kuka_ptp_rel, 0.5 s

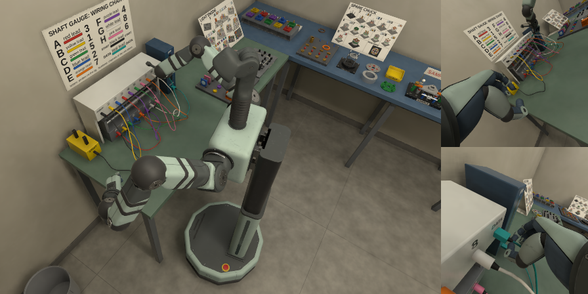R joints 128 12 15 90 64 -1 82, 579 -398 1073, 48 -18 -86, -20 -97 9, 0, tips 14 29 90, 16 43 92, 5 37 62, -8 34 55. L joints 156 33 -44 117 -61 -31 -64, 393 301 1101, 5 -41 -91, -68 66 -33, 13, tips 14 -21 90, 14 -58 91, 5 -36 63, -8 -34 56. Torso joints 808. Base. Camera -81 738 2106, 15 -60 -79, -93 -35 8

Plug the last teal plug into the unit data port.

R: PTP_REL {A1 0.03, A2 0.01, A3 0.02, A4 0.05, A5 0.02, A6 0.02, A7 0.03}
R: SET_thumb({thumb_x 0.5, thumb_y 1.9, thumb_z -0.5})
R: SET_index({index_x 0.5, index_y -1.6, index_z -1.1})
R: SET_middle({middle_x 0.1, middle_y 0.5, middle_z -5.8})
R: SET_ring({ring_x 0.0, ring_y -0.1, ring_z -3.9})
